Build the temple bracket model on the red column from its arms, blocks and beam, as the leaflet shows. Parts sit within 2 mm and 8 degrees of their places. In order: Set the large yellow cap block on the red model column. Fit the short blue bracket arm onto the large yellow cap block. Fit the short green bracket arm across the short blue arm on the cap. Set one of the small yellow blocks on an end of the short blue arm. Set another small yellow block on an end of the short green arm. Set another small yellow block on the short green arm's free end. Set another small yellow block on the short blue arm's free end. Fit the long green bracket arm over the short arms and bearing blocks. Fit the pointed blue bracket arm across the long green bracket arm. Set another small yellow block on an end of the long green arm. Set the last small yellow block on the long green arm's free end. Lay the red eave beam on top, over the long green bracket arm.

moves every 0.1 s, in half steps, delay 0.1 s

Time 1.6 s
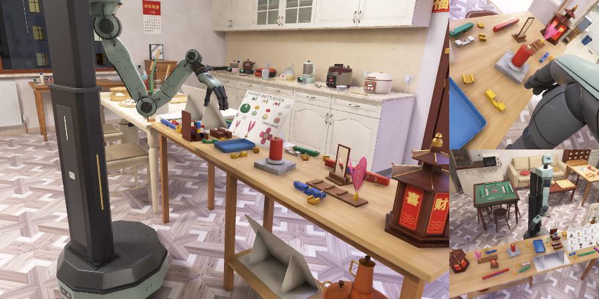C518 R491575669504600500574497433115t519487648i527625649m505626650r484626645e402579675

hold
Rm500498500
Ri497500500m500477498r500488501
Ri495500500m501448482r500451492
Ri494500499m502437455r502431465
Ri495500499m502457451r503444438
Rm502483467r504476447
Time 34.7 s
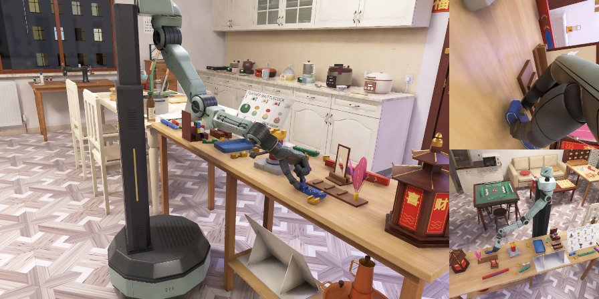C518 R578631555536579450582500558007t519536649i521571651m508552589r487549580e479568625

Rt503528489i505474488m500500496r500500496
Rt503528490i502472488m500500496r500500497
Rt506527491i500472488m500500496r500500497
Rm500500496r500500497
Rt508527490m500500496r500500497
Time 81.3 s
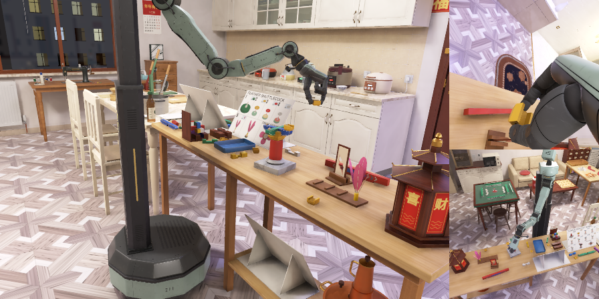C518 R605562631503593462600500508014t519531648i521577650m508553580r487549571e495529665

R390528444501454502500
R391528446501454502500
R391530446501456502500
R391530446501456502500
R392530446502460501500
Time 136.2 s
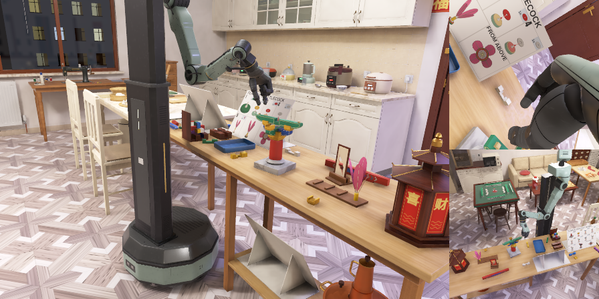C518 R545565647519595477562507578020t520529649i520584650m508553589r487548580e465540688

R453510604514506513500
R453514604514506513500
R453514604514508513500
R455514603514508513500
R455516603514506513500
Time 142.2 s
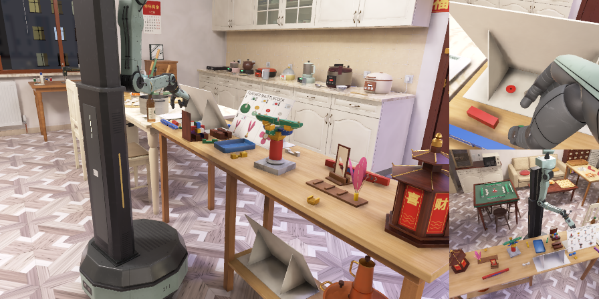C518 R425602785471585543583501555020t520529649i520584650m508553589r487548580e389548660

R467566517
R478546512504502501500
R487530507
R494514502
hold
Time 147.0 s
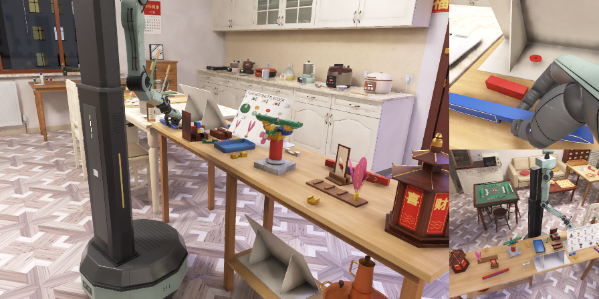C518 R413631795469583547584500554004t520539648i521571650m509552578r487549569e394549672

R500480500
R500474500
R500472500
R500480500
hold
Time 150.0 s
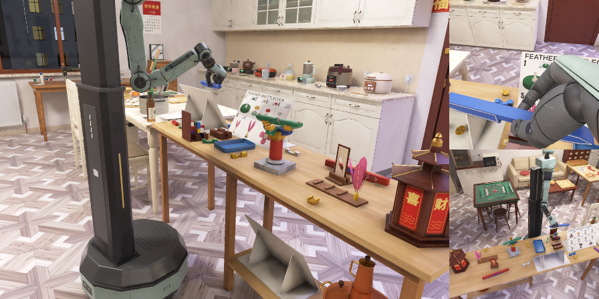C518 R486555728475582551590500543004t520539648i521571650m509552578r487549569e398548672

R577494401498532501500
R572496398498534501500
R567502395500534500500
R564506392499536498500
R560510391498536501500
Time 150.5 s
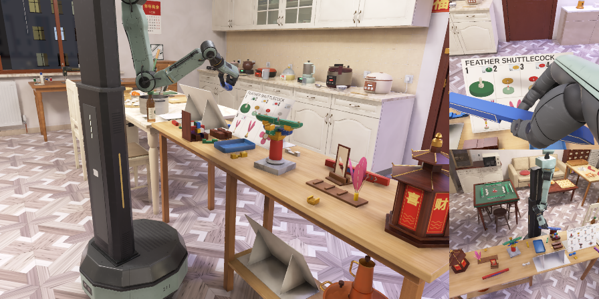C518 R507553701491582557599500515004t520539648i521571650m509552578r487549569e407548670

R558512389498538501500
R555516388500538500500
R553518387500538500500
R553516387498538499500
R553518389498538499500
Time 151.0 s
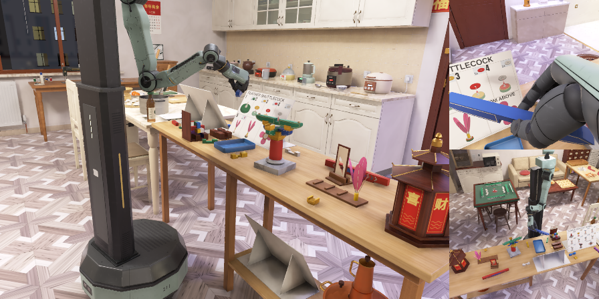C518 R522557671510581557598501482004t520539648i521571650m509552578r487549569e412547665

R553518389500538500500
R553518389500536500500
R555516388498534499500
R553516389498534499500
R554516391500532500500
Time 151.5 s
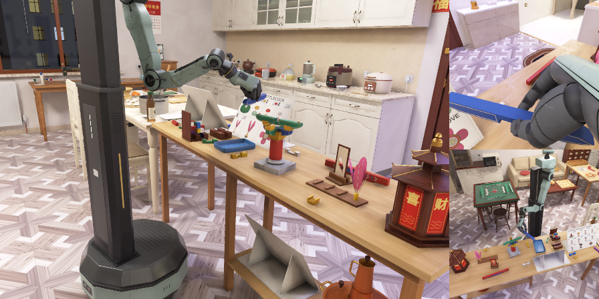C518 R537561640528581551588501452004t520539648i521571650m509552578r487549569e420544658

R552516391500530500500
R547514398498526499500
R539512415498520499500
R533510435498516501500
R523506455498512501500
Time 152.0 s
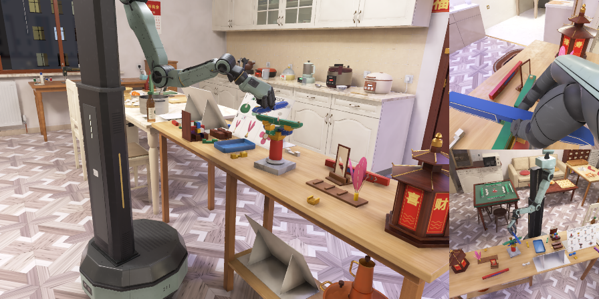C518 R550565612539581544574501433004t520539648i521571650m509552578r487549569e431539649

R513502472498508499500
R505502488
hold
hold
R508512506
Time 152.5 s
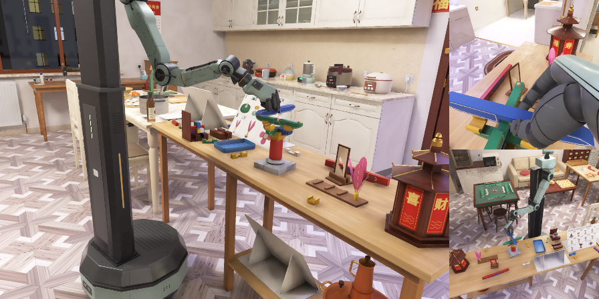C518 R554566606541581541570500429004t520539648i521571650m509552578r487549569e434536646

R514524513499500502500
R514528515
R514528513499500502500
R506522507
R501512502
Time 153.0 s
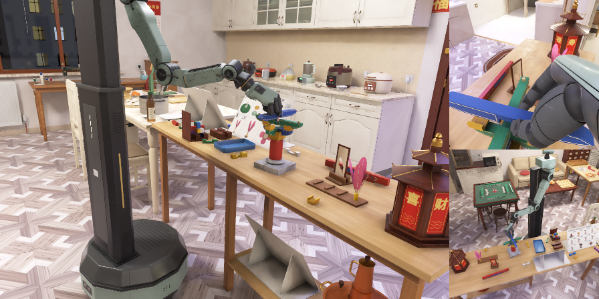C518 R557572608540582541570501429004t520539648i521571650m509552578r487549569e436536647

hold
hold
hold
R500502500
R498504501499498498500
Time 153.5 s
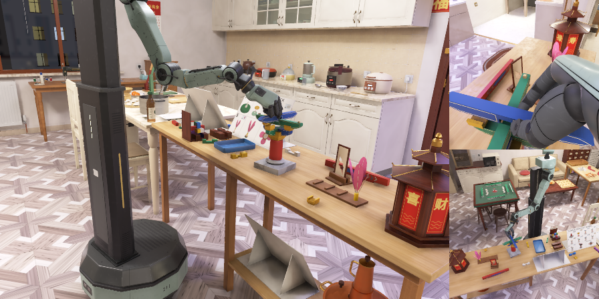C518 R557574608540583540570501429004t520539648i521571650m509552578r487549569e436536647

R498504501501496498500
R498504501501498498500
R500504500
R500508500
R500508500
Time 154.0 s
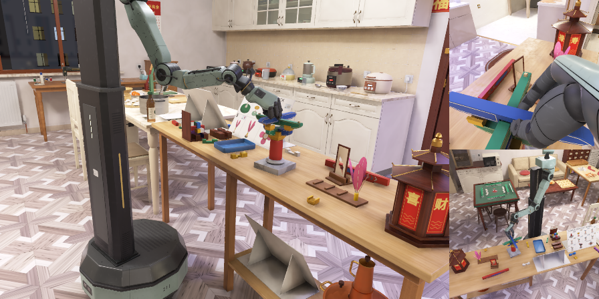C518 R557576609540582541571500430004t520539648i521571650m509552578r487549569e436536647

R500508500
R500508500
R499508502
R499508502
R501508502500502500500
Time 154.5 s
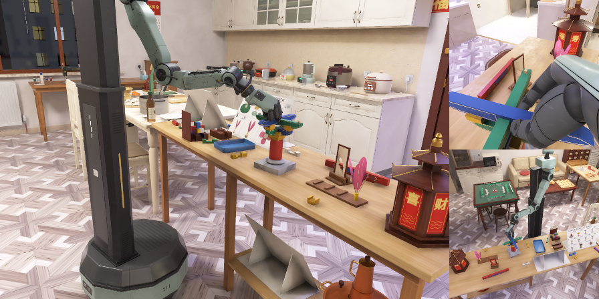C518 R557578609540582541571500430004t520539648i521571650m509552578r487549569e435536647

R500506500
hold
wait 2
Rt503516495i503484494
Rt501500500i500499500
Rt500499500i500501500
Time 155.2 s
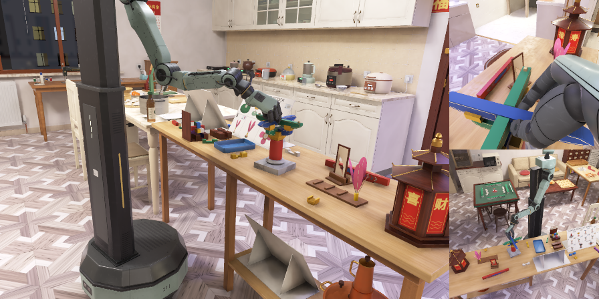C518 R557579609541582541571500429005t520538648i521571650m509552578r487549569e435536647

hold
Rt500500499i500500499
Ri500501500
Rt500496500i499505500m500500501r500500501
Rt500492501i499510500m500498504r500499505
Rt499489501i498512500m500497505r500499507
Rt499490500i499511500m499500507r500499507
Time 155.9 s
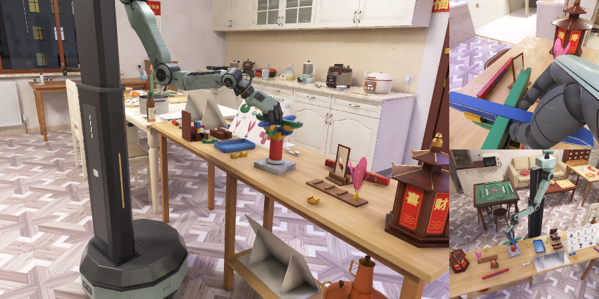C518 R557579609541582541571500429014t520532648i521578650m509552580r487549571e435536647

Rt500495500m499502506r500500505
Rt500498500m500502505
hold
Rr500500501
R501492502
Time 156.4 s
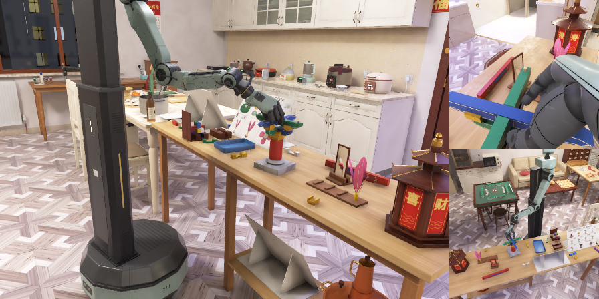C518 R557579609541582541571500429029t519523649i520590650m508552589r487548579e435536647

R499476502m500500501
R487462512499500502500
R468454529497500505500
R450458553492498508500
R437468573487498512500
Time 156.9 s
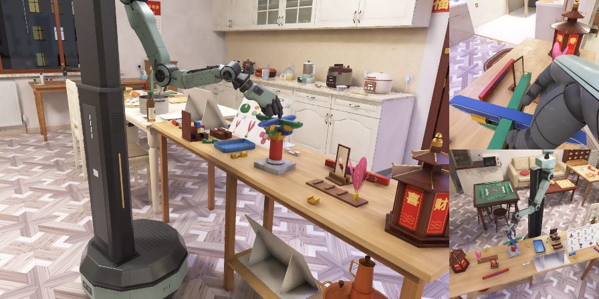C518 R554572612539583540570501429029t519523649i520590650m508552590r487548579e433538650

R429478585485498514500
R429486589484498519500
R431492589482498519500
R432494586482496519500
R436496579486496516500
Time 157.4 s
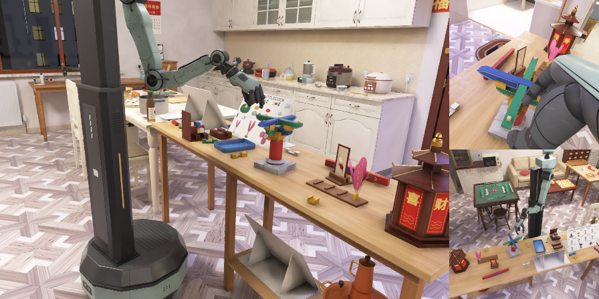C518 R535566633528592526571499429029t519523649i520590650m508552590r487548580e419545663

R447498566489498513500
R459500548494498510500
R471502532498498507500
R484502517499498504500
R494502508
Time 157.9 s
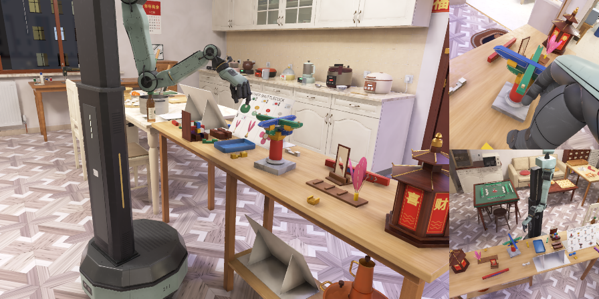C518 R522566648518597518572499430029t519523649i520590650m508552590r487548580e409547669

hold
hold
hold
B503500500
B510500500
B521500500
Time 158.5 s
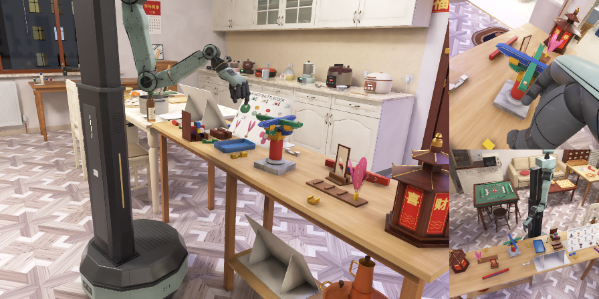C518 R521566650517597518572500431029t519523649i520590650m508552590r487548580e409547670

B532500500
B541500501
R503502505 B548500501
B554500501
B556500500
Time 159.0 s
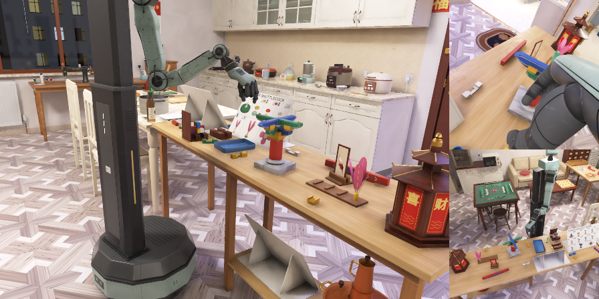C518 R534566663517597518572500431029t519523649i520590650m508552590r487548580e422547683

B557500500
B555500501
B551500501
B545500501
B537500500
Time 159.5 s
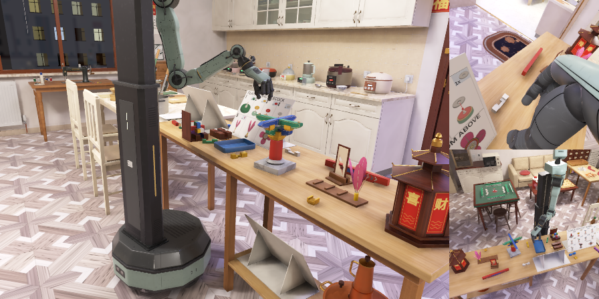C518 R555566686517597518572500431029t519523649i520590650m508552590r487548580e443547705

B527500500
B516500500
hold
hold
R490482503 B500500500
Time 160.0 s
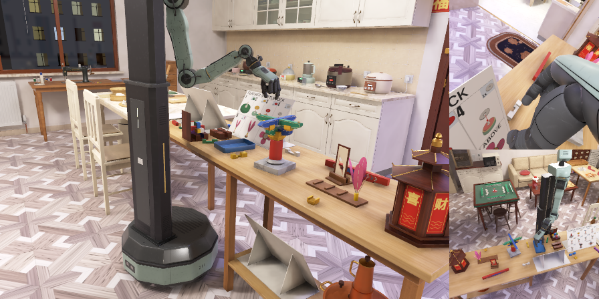C518 R564566695517597518572500431029t519523649i520590650m508552590r487548580e452547714

R486468516
R475458538
R461458556
R447472574
R437494589
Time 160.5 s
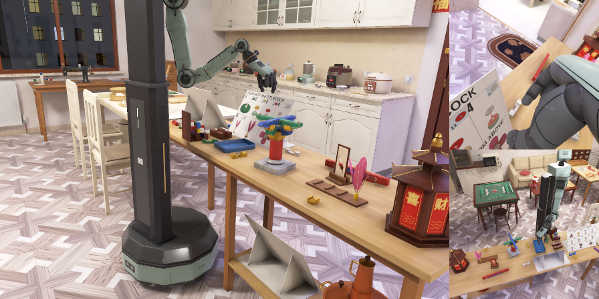C518 R558558702517597518572500431029t519523649i520590650m508552590r487548580e449548715

R434516596
R439532599
R443542596
R444544592
R445544589
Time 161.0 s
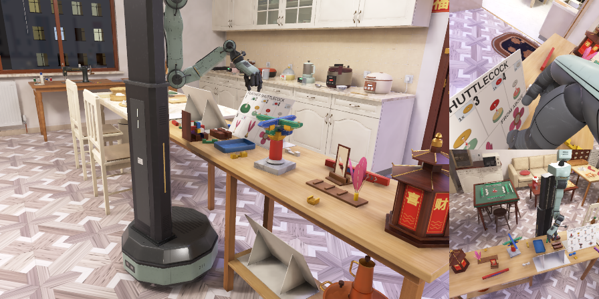C518 R541562728517597517572499431029t519523649i520590650m508552590r487548580e433549716

R447542589501498504500
R448542586498498507500
R450540586496500507500
R451542588494500508500
R448544592492498510500
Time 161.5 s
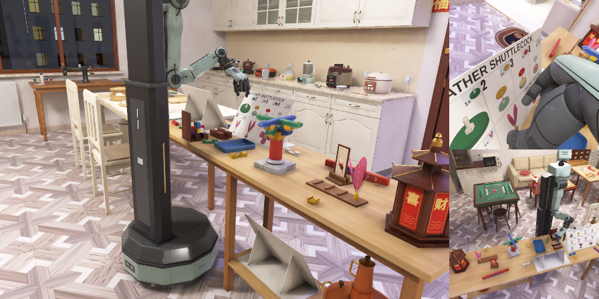C518 R527573751515598514572499431029t519523649i520590650m508552590r487548580e430548712

R445544597491498513500
R444544600491498513500
R446548599491498513500
R450552598489498513500
R463558593489500513500
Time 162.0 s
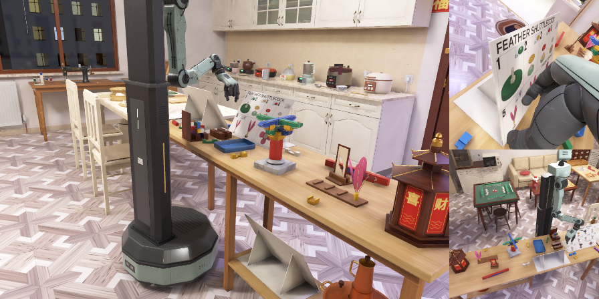C518 R512586777506600505572499431029t519523649i520590650m508552590r487548580e439548721

R482566581491500513500
R502572568493498512500
R522572550494498510500
R540572533494500508500
R549568520496500507500
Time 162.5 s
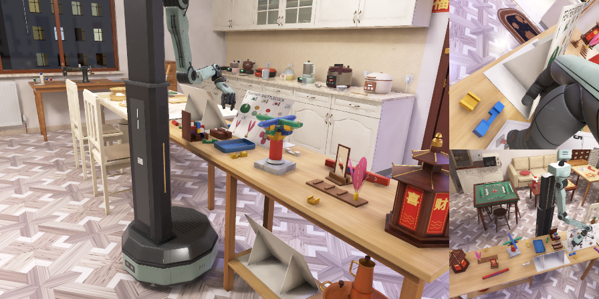C518 R509604797497600495573499431029t519523649i520590650m508552590r487548580e448545740

R550560509497498505500
R544546503499498502500
R531530500499500502500
R518516499
R508506500
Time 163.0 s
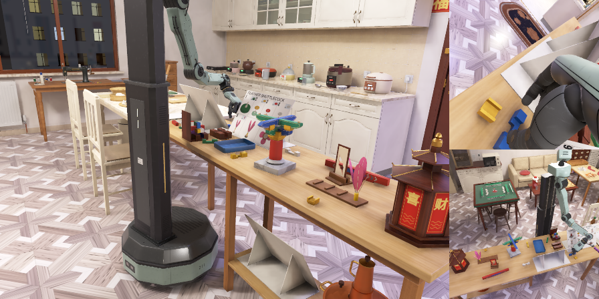C518 R520618799491599491573500431029t519523649i520590650m508552590r487548580e457540751

hold
hold
R508510508501502498500
R519520516503504497500
R524532520503506497500
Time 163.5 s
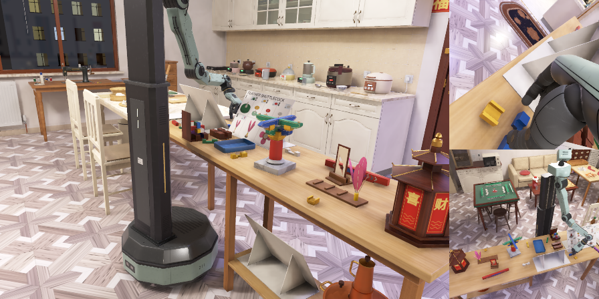C518 R522620800492599492572500431029t519523649i520590650m508552590r487548580e458540752

R525540522503506497500
R516540514503504497500
R505534505
R500522500
R500512500
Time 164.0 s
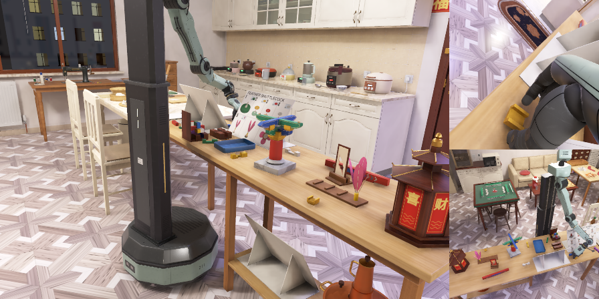C518 R526630804494600494569500428029t519523649i520590650m508552590r487548580e465533762

hold
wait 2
R500500500
hold
Rt500502500i500498500
Rt500505500i500495500
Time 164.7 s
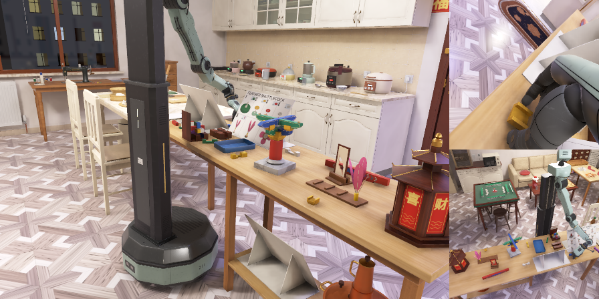C518 R527632804494600494570500428029t519523649i520590650m508552590r487548580e465533763

Rt500505500
Rt500505500i500495500
Rt500504500i500495500
Rt500504500i501495500
Rt500504500i501495500
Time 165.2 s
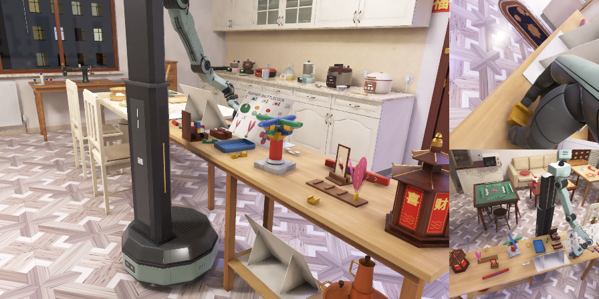C518 R527632804494600494570500428019t520530649i520583650m508552590r487548580e465533763

Rt500504500i501495500
Rt500502499i500498499
Rt500507498i500493498m500500498r500500498
Rt501513497i501488497m500499496r500500496
Rt501514497i502487497
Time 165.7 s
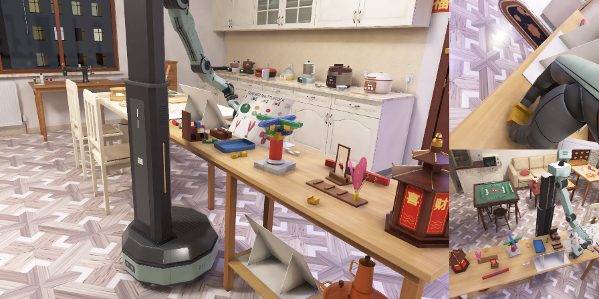C518 R527632804494600494570500428015t520532649i520579650m508552589r487548579e465533763

Ri502487497m500500496r500500496
Rt501514497m500500496r500500497
Rm500500496r500500497
Ri502486496m500500496r500500497
hold
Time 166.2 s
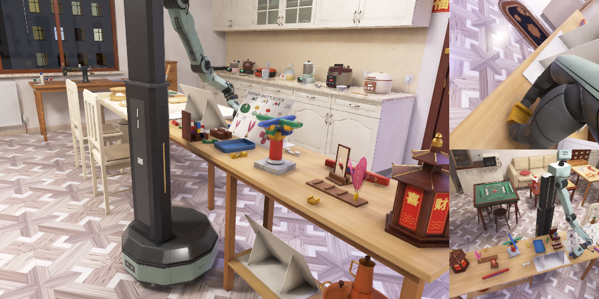C518 R527632804494600494570500428013t520533649i520579650m508551582r487548573e465533763

Rt502513496m500500497r500501497
hold
hold
hold
Rt501514497
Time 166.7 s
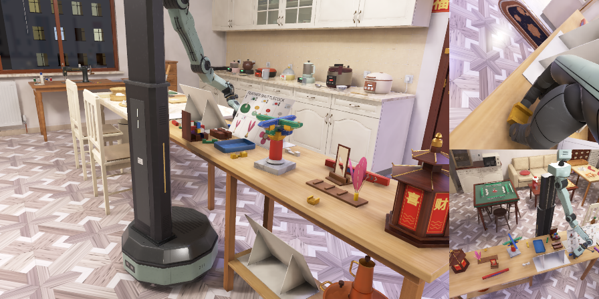C518 R527632804494600494570500428013t520533648i520579650m509552578r487549569e465533763

hold
hold
hold
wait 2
R500482500
R499462498
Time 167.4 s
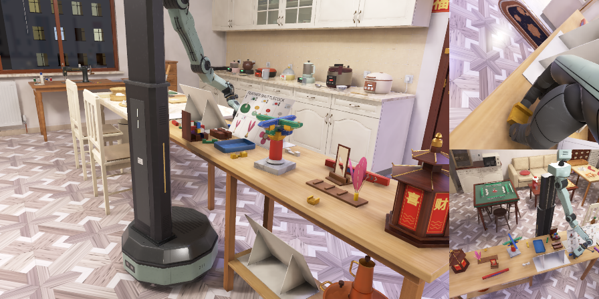C518 R527631804494600494570500428013t520533648i520579650m509552578r487549569e465533763

R495448497500496500500
R488440495500494500500
R483434492500492500500
R481430491498488501500
R479426491498486501500
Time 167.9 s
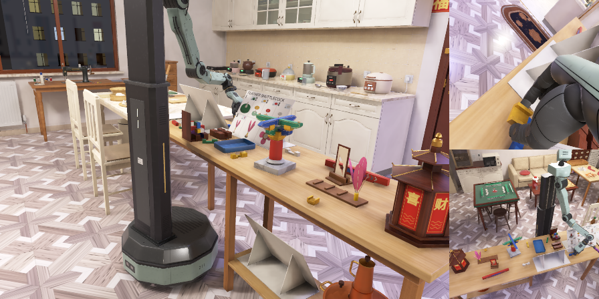C518 R524615803495600495573500432013t520533648i520579650m509552578r487549569e459539753

R478424489500484500500
R476416488500480500500
R474408486498478501500
R474406480498476501500
R476408471498474501500
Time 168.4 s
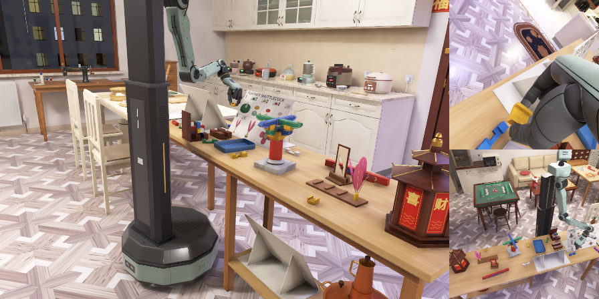C518 R518592799496600494584500446013t520533648i520579650m509552578r487549569e451544742

R480410458498474501500
R488418439498472501500
R495428421498468501500
R507446401498466501500
R516464388498464501500
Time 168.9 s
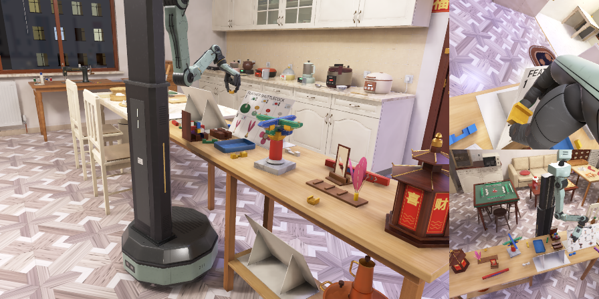C518 R514570783498600492596500471013t520533648i520579650m509552578r487549569e444548728

R520480395498468501500
R521490408498472501500
R519496416499474498500
R517498425499476498500
R516498429499480498500
